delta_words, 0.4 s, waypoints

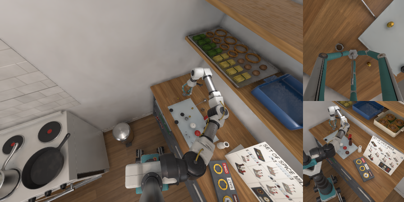R 363 955 627, 0 100 0, -81 0 -58, 32, tips 0 -23 200, 19 11 199, -20 12 200. Base. Camera 1011, 0 88 48, 100 1 0

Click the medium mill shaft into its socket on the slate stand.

R left 6 down 5 away 4 close 9t500506497i493496497m508495497 B500500500
